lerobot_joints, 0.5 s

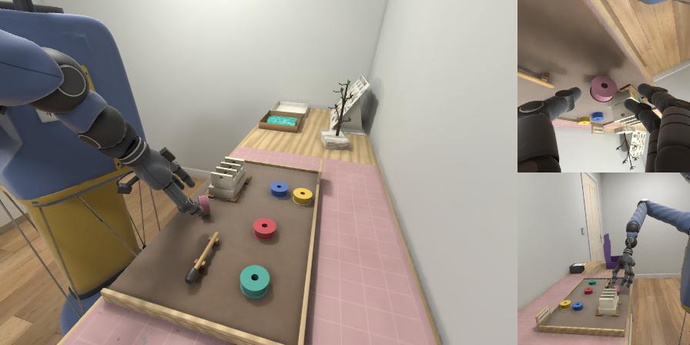R joints 117 34 -116 141 -36 -9 40, 510 59 89, 13 54 -83, -90 42 14, 86, tips 0 -50 177, 15 68 178, -15 49 178. Torso joints 563. Camera 934 -270 455, -48 73 -49, 83 56 3
{"j1.pos": 117.3, "j2.pos": 34.1, "j3.pos": -116.2, "j4.pos": 141.1, "j5.pos": -36.3, "j6.pos": -9.1, "j7.pos": 40.1, "grip.pos": 56, "thumb_x.pos": 0.0, "thumb_y.pos": -49.9, "thumb_z.pos": 176.5, "index_x.pos": 15.2, "index_y.pos": 68.0, "index_z.pos": 178.5, "middle_x.pos": -15.2, "middle_y.pos": 48.5, "middle_z.pos": 178.0, "t1.pos": 562.9}

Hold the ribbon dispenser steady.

{"j1.pos": 114.1, "j2.pos": 30.3, "j3.pos": -117.5, "j4.pos": 138.7, "j5.pos": -35.6, "j6.pos": -11.3, "j7.pos": 39.6, "grip.pos": 56, "thumb_x.pos": 0.0, "thumb_y.pos": -50.0, "thumb_z.pos": 177.1, "index_x.pos": 15.2, "index_y.pos": 68.3, "index_z.pos": 178.5, "middle_x.pos": -15.2, "middle_y.pos": 48.9, "middle_z.pos": 177.9, "t1.pos": 564.2}
